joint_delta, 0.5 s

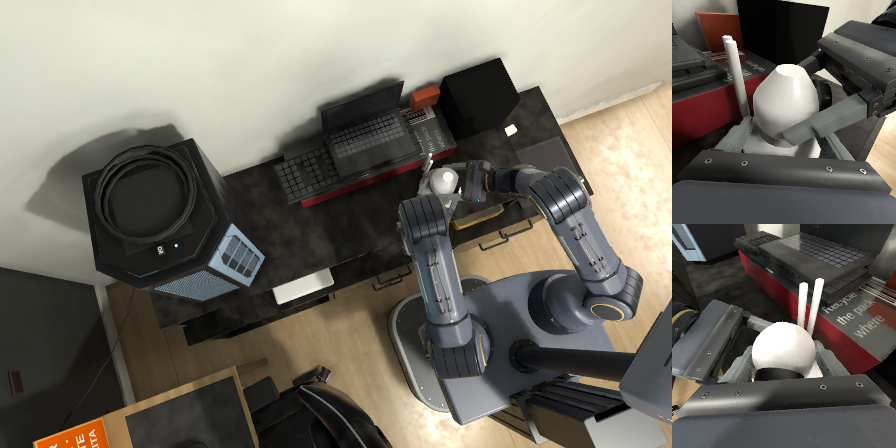R joints -38 64 -45 115 121 63 28, 499 -5 78, 43 71 -56, 85 -52 0, 80. L joints -12 64 -15 121 143 65 -7, 488 8 49, 65 -66 -38, -72 -70 0, 89. Torso joints 534. Camera 198 443 1440, 21 -7 -97, -35 -94 -1

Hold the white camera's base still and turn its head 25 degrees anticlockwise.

R499500501501501500500521 L500503500499501496502512
